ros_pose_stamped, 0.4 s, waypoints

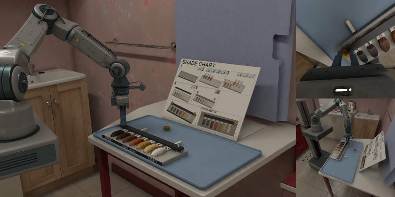R 500 103 56, 0 1 -100, -38 -93 -1, 25. Base. Camera -50 -1037 510, 49 83 -27, 85 -52 -5
pose: {position: {x: 0.4997, y: 0.1031, z: 0.0564}, orientation: {x: -0.981, y: 0.192, z: 0.002, w: 0.004}}
gripper: {position: 0.0252}
base: {forward: 0.0000, left: 0.0000, turn_left: 0.000}

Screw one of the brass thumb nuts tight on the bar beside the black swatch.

pose: {position: {x: 0.4990, y: 0.1035, z: 0.0560}, orientation: {x: -0.976, y: 0.220, z: 0.003, w: 0.003}}
gripper: {position: 0.0153}
base: {forward: -0.0005, left: 0.0000, turn_left: 0.001}
